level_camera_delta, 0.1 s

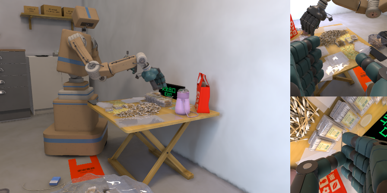R 104 258 1596, 49 80 36, 17 -49 85, 0, tips 0 3 171, 43 18 183, 14 18 183, -14 18 183, -43 17 183. L -150 142 1984, 10 24 -96, -99 0 -11, 75, tips 0 52 180, 43 -49 184, 14 -49 184, -14 -49 184, -43 -49 184. Camera 883, 0 20 98, 100 -1 0

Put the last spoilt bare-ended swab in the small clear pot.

R534494539497493495501t500503498i500498499m500498499r500498499l500498499 L500500500500500500500t500500500i500500499m500500500r500500500l500500500
